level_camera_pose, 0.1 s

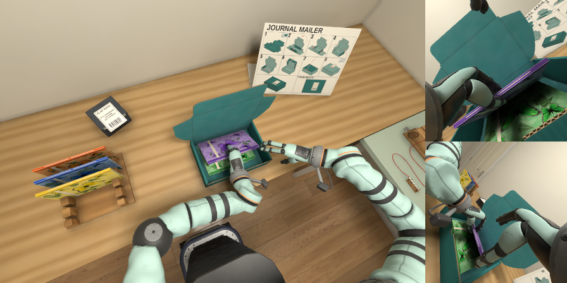R 252 583 191, -39 90 18, -83 -43 36, 81, tips 12 -10 103, 18 88 105, 4 89 105. L 137 685 233, -2 82 58, 32 55 -77, 7, tips 11 -26 105, 18 -46 106, 3 -47 105. Base. Camera 774, 8 93 37, 100 -9 0
R563646298461590518417457536081t500500500i500500500m500500500 L534671308498582558532555423007t500500500i500500500m500500500 B500500500

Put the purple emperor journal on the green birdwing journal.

Rt500501501i500500499 L535675307495585552534550420008t501500499i500498500m500498500
